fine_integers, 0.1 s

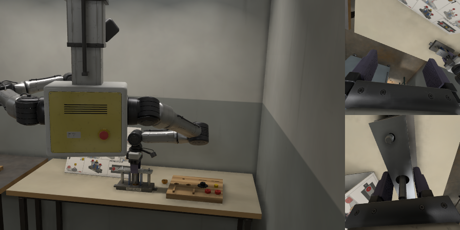R 357 -193 106, 0 0 -100, -97 26 0, 43. L 489 150 384, 0 0 -100, 0 -100 0, 94. Base. Camera -1367 -161 760, 97 -12 -20, -12 -99 3
35722,-19334,10616,-19106,24937,2,4322,48926,14951,38381,-31416,-5,-1,9400,0,0,0

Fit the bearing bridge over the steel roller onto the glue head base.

35718,-19329,10535,-19095,24947,-5,4974,48923,14958,38392,-31411,-4,-4,9400,5,19,-1
